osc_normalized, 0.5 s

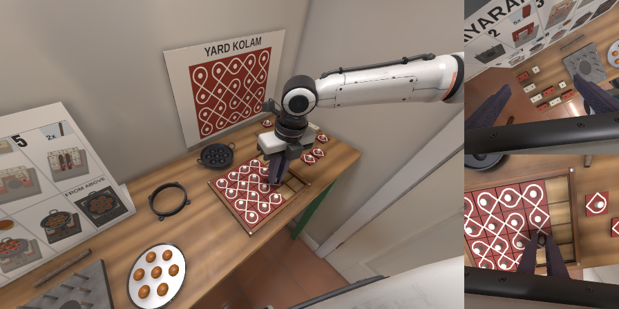R 421 -234 32, 0 0 -100, 6 -100 0, 16. L 275 430 238, 0 0 -100, 0 -100 0, 128. Base. Head -16 45. Camera 148 -22 450, 68 -19 -71, -27 -96 0

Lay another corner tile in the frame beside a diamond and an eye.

[0.020, -0.019, 0.080, -0.001, -0.002, -0.014, 0.37, 0.000, 0.000, 0.000, 0.000, 0.000, 0.000, -1.00, 0.000, 0.000, 0.000, 0.000, 0.000]
